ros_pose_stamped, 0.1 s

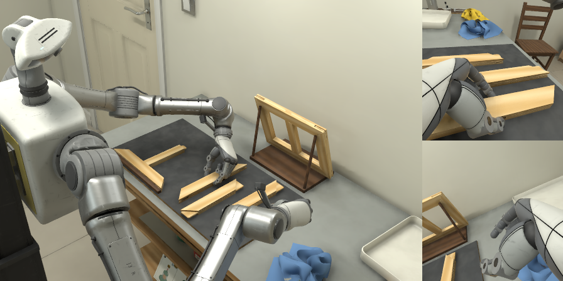R 520 -423 180, 43 70 -57, 85 -53 0, 26, tips 14 21 134, 16 80 135, 7 47 80, -11 43 71. L 558 -56 27, -62 0 -78, 0 100 0, 21, tips 14 -23 134, 17 -75 135, 7 -47 79, -11 -44 70. Base. Camera -292 -1088 1089, 53 64 -56, 77 -63 0
right_pose: {position: {x: 0.5204, y: -0.4228, z: 0.1803}, orientation: {x: -0.776, y: -0.428, z: -0.404, w: 0.226}}
right_gripper: {position: 0.0263}
right_thumb: {thumb_x: 0.0137, thumb_y: 0.0210, thumb_z: 0.1337}
right_index: {index_x: 0.0160, index_y: 0.0798, index_z: 0.1353}
right_middle: {middle_x: 0.0069, middle_y: 0.0471, middle_z: 0.0801}
right_ring: {ring_x: -0.0108, ring_y: 0.0434, ring_z: 0.0711}
left_pose: {position: {x: 0.5575, y: -0.0558, z: 0.0272}, orientation: {x: 0.000, y: -0.944, z: -0.001, w: 0.331}}
left_gripper: {position: 0.0214}
left_thumb: {thumb_x: 0.0141, thumb_y: -0.0233, thumb_z: 0.1338}
left_index: {index_x: 0.0167, index_y: -0.0745, index_z: 0.1352}
left_middle: {middle_x: 0.0072, middle_y: -0.0474, middle_z: 0.0786}
left_ring: {ring_x: -0.0112, ring_y: -0.0435, ring_z: 0.0699}
base: {forward: 0.0000, left: 0.0000, turn_left: 0.000}

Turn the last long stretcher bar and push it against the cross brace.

right_pose: {position: {x: 0.5205, y: -0.4227, z: 0.1804}, orientation: {x: -0.777, y: -0.428, z: -0.403, w: 0.225}}
right_gripper: {position: 0.0268}
right_thumb: {thumb_x: 0.0138, thumb_y: 0.0207, thumb_z: 0.1337}
right_index: {index_x: 0.0159, index_y: 0.0796, index_z: 0.1353}
right_middle: {middle_x: 0.0069, middle_y: 0.0473, middle_z: 0.0803}
right_ring: {ring_x: -0.0108, ring_y: 0.0432, ring_z: 0.0712}
left_pose: {position: {x: 0.5575, y: -0.0560, z: 0.0275}, orientation: {x: 0.000, y: -0.944, z: 0.000, w: 0.331}}
left_gripper: {position: 0.0057}
left_thumb: {thumb_x: 0.0161, thumb_y: -0.0492, thumb_z: 0.1268}
left_index: {index_x: 0.0196, index_y: -0.0505, index_z: 0.1271}
left_middle: {middle_x: 0.0072, middle_y: -0.0473, middle_z: 0.0756}
left_ring: {ring_x: -0.0106, ring_y: -0.0433, ring_z: 0.0671}
